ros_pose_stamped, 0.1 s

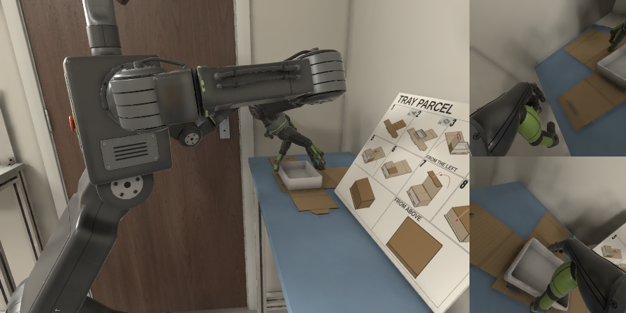R 504 -86 39, -3 -7 -100, 90 -44 0, 96, tips 15 -18 120, 21 110 123, 3 113 122, -12 116 117, -28 110 99. L 606 132 67, -9 -8 -99, -86 50 4, 29, tips 16 -16 107, 16 -77 108, 6 -44 75, -10 -41 66, -22 -39 60. Base. Camera -73 -726 354, 46 83 -30, 86 -50 -5
right_pose: {position: {x: 0.5038, y: -0.0858, z: 0.0390}, orientation: {x: 0.848, y: 0.528, z: -0.033, w: 0.021}}
right_gripper: {position: 0.0960}
right_thumb: {thumb_x: 0.0146, thumb_y: -0.0183, thumb_z: 0.1197}
right_index: {index_x: 0.0208, index_y: 0.1097, index_z: 0.1225}
right_middle: {middle_x: 0.0034, middle_y: 0.1129, middle_z: 0.1217}
right_ring: {ring_x: -0.0120, ring_y: 0.1163, ring_z: 0.1173}
right_little: {little_x: -0.0281, little_y: 0.1097, little_z: 0.0986}
left_pose: {position: {x: 0.6060, y: 0.1317, z: 0.0670}, orientation: {x: 0.499, y: -0.865, z: 0.010, w: 0.059}}
left_gripper: {position: 0.0290}
left_thumb: {thumb_x: 0.0160, thumb_y: -0.0165, thumb_z: 0.1067}
left_index: {index_x: 0.0160, index_y: -0.0773, index_z: 0.1077}
left_middle: {middle_x: 0.0060, middle_y: -0.0436, middle_z: 0.0747}
left_ring: {ring_x: -0.0098, ring_y: -0.0406, ring_z: 0.0660}
left_little: {little_x: -0.0216, little_y: -0.0393, little_z: 0.0597}
base: {forward: 0.0000, left: 0.0000, turn_left: 0.000}

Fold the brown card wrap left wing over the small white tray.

right_pose: {position: {x: 0.5030, y: -0.0854, z: 0.0539}, orientation: {x: 0.846, y: 0.532, z: -0.017, w: 0.010}}
right_thumb: {thumb_x: 0.0147, thumb_y: -0.0184, thumb_z: 0.1198}
right_index: {index_x: 0.0212, index_y: 0.1137, index_z: 0.1195}
right_middle: {middle_x: 0.0035, middle_y: 0.1134, middle_z: 0.1213}
right_ring: {ring_x: -0.0126, ring_y: 0.1132, ring_z: 0.1176}
right_little: {little_x: -0.0280, little_y: 0.1096, little_z: 0.0987}
left_pose: {position: {x: 0.6054, y: 0.1319, z: 0.0671}, orientation: {x: 0.499, y: -0.864, z: 0.010, w: 0.059}}
left_gripper: {position: 0.0293}
left_thumb: {thumb_x: 0.0159, thumb_y: -0.0164, thumb_z: 0.1066}
left_index: {index_x: 0.0159, index_y: -0.0777, index_z: 0.1079}
left_middle: {middle_x: 0.0060, middle_y: -0.0436, middle_z: 0.0748}
left_ring: {ring_x: -0.0098, ring_y: -0.0406, ring_z: 0.0661}
left_little: {little_x: -0.0214, little_y: -0.0393, little_z: 0.0597}
base: {forward: -0.0001, left: 0.0001, turn_left: 0.000}
